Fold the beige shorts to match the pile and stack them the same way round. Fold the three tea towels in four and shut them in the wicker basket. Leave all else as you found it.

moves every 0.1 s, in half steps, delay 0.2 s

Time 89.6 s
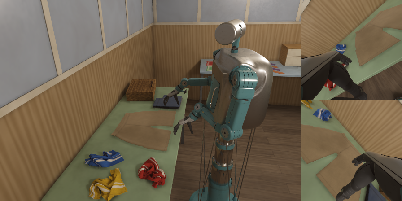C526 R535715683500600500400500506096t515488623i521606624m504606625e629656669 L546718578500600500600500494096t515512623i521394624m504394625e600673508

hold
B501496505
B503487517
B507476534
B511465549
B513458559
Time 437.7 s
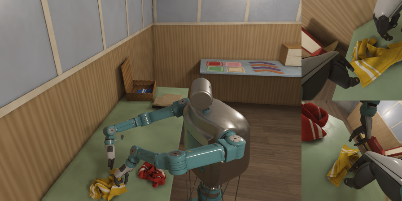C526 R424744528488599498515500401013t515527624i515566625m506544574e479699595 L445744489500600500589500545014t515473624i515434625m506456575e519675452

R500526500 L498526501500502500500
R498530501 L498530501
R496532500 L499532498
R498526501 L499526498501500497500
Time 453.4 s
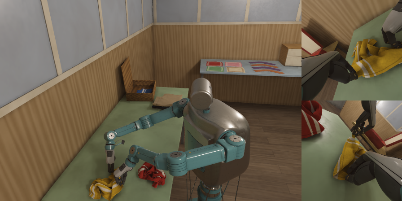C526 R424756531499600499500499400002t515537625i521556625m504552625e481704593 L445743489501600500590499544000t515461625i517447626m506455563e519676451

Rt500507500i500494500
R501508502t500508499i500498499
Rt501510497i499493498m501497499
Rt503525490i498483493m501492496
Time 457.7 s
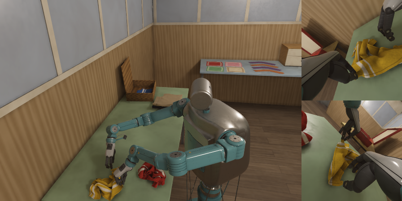C526 R424745532498599489485489402042t513518623i523576626m503574626e483704602 L444743489501600500590499544000t515461625i517447626m506455563e519676451

R504506498487486502500t501501500i499499500
R505506496486486502500t501501500i499499499m501499499
R503508496486488502500
R504520498489490501500
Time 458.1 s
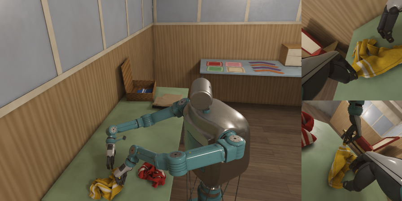C526 R425746531498598479495479402042t514518624i522575626m503575626e484706601 L444743489501600500590499544000t515461625i517447626m506455563e519676451

R502528499494494501500
R501530497
R500526500
R500516500
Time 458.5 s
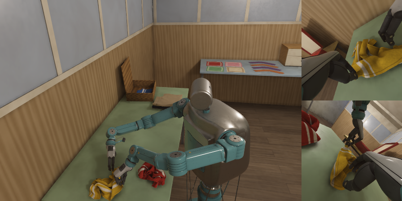C526 R425749530499596471503471404040t515519624i521574625m504574625e484709599 L444743489501600500590499544000t515461625i517447626m506455563e519676451

hold
hold
hold
R500500500
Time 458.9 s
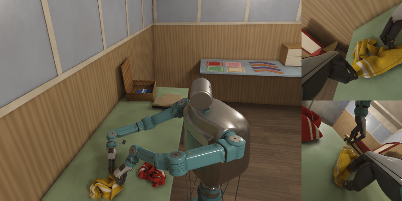C526 R425753530499596471503471404040t515519624i521574625m504574625e485710598 L444743489501600500590499544000t515461625i517447626m506455563e519676451

hold
R500502500
hold
R500504500
hold
R500502500
R500502500
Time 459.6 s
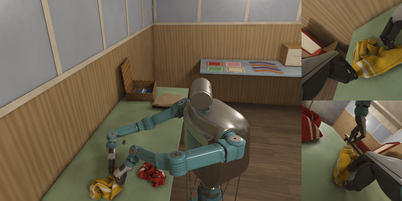C526 R425754530499596471502471404040t515519624i521574625m504574625e485710598 L444743489501600500590499544000t515461625i517447626m506455563e519676451

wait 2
R501502502
R502502504
R502502508
R502502513t501499501
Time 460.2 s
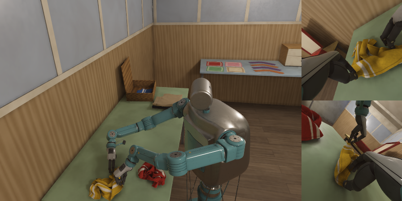C526 R425754530499596471503471404040t515520624i521574625m504574625e485710598 L444743489501600500590499544000t515461625i517447626m506455563e519676451

R501502515
R502502517
R502502517
R501502515
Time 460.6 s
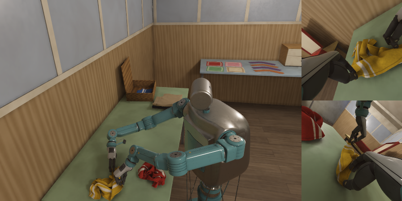C526 R425754532499596471503471404038t515521625i521574625m504574625e485710599 L445743489501600500590499544000t515461625i517447626m506455563e519676451

R501502515t501497500
R501502515
R502502513t500496500
R501502511
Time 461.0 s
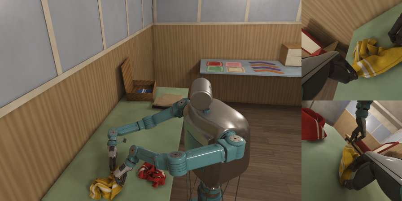C526 R426754536499596471503471404038t516521624i521574625m504574625e486711602 L445743489501600500590499544000t515461625i517447626m506455563e519676451

Rt500496500
hold
R501502502
hold
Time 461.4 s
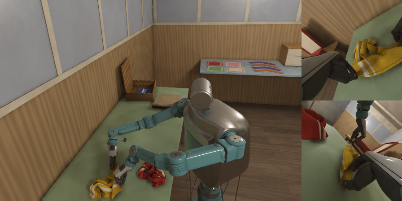C526 R426754538499596471503471404040t516520624i521574625m504574625e487711603 L445743489501600500590499544000t515461625i517447626m506455563e519676451

Rt499497500
Rt499497501
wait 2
R497504499504502500500
R496506497511506499500
R497506495519510498500
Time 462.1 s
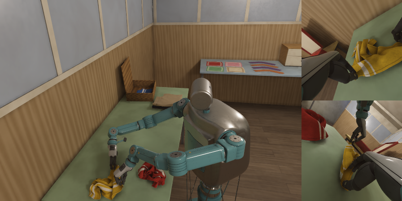C526 R426754538499596471503471404040t515519625i521574625m504574625e487711604 L445743489501600500590499544000t515461625i517447626m506455563e519676451

R497508495523512498500t499497500
R496508495526514499500
R496508495526514499500
R496506495520512499500
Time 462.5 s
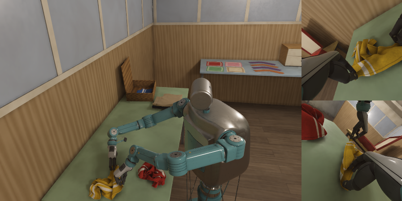C526 R426755537498599483496483402040t515519625i521574625m504574625e486709603 L445743489501600500590499544000t515461625i517447626m506455563e519676451

R498504496513508500500
R499502498508504498500t500499500
hold
hold
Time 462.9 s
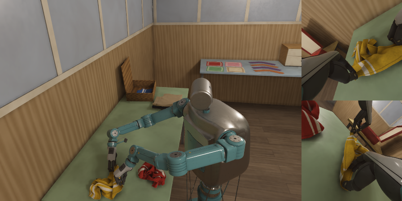C526 R425756537498600499488499401042t515518625i521574625m504574625e484707602 L445743489501600500590499544000t515461625i517447626m506455563e519676451

R500500500t500501500
hold
R500504500
R500506500t501501499
R500508500t501502499
hold
R500508500t500505500i500499500
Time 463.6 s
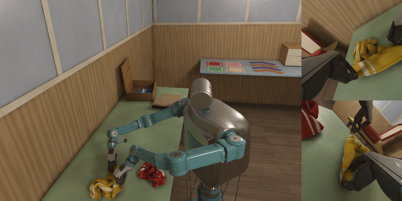C526 R425756537499600500487500401041t515518624i521574625m504574625e484707601 L445743489501600500590499544000t515461625i517447626m506455563e519676451

Rt501510499i500495500m500498500
Rt501516497i500491498m500495499
Rt501515497i500491498m500495499
Rt500507499i500495499
Rt500499501i500499501m500499501
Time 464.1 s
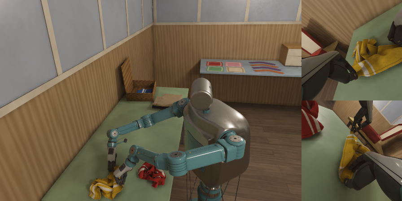C526 R425756537499600500487500401026t516529622i521569624m504571624e484707601 L445743489501600500590499544000t515461625i517447626m506455563e519676451

Rt499495502i500501501
Rt499495502i500501501
Rm500499501
Rt500496501
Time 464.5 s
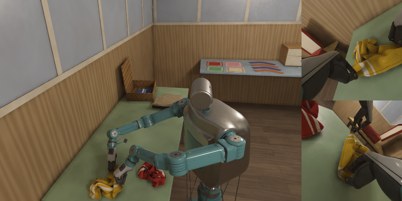C526 R425756537499600500487499401021t516532622i521566624m504568624e484707601 L445743489501600500590499544000t515461625i517447626m506455563e519676451

Ri500501501
R501508502t501506498i500494499m500496499
Rt502520494i499486496m500492498
Rt504532487i499478492m500488496
Rt503528487i499481492m500490496
R500506500t502521490i500485494m500492498
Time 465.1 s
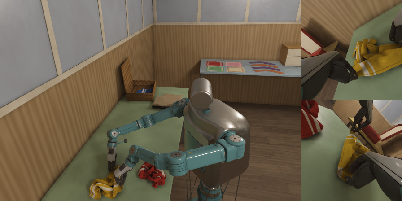C526 R425756537499600500487500401012t516535622i521562624m504564624e484707601 L445743489501600500590499544000t515461625i517447626m506455563e519676451

Ri499484494
Rt503521490i499483494m500495499
R502508499t503522489i499481493m500493498
Rt504523488i500480492
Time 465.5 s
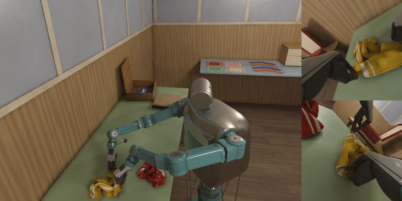C526 R425757537499600500487500401000t517545620i521557623m504556622e484707601 L445743489501600500590499544000t515461625i517447626m506455563e519676451

Rt503524487i499479491m501492497
Rt502524487i493482492m501493497
Rt503524487m501492497
Ri497481491
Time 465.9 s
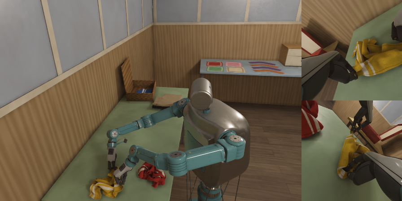C526 R425756537499600499487499401000t517546620i527553623m504554622e484707601 L445743489501600500590499544000t515461625i517447626m506455563e519676451

Rt505524487m501491497
R499508503i497480490
Rt505525486
Rm501490496
Ri497479490
R501508502
